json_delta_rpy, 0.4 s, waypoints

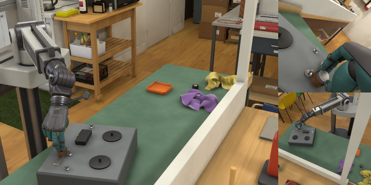R 505 -484 119, 3 -9 -100, 28 -96 10, 9, tips -2 38 116, 23 60 122, 7 63 122, -8 29 64, -17 31 56. Base. Camera 1106 -1296 777, -33 84 -43, 93 36 -1

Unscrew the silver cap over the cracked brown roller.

{"arm": {"position": {"x": -2.1, "y": 0.0, "z": 2.1}, "rotation": {"roll": 0.3, "pitch": 0.1, "yaw": 2.0}, "grip": 0.00, "thumb": {"thumb_x": 13.8, "thumb_y": 19.8, "thumb_z": -8.6}, "index": {"index_x": -1.4, "index_y": -11.8, "index_z": -4.0}, "middle": {"middle_x": -1.4, "middle_y": -12.6, "middle_z": -6.1}, "ring": {"ring_x": -0.4, "ring_y": -0.1, "ring_z": -1.2}, "little": {"little_x": 0.5, "little_y": -0.2, "little_z": 1.4}}, "base": {"forward": -0.1, "left": 0.0, "turn_left": 0.0}}
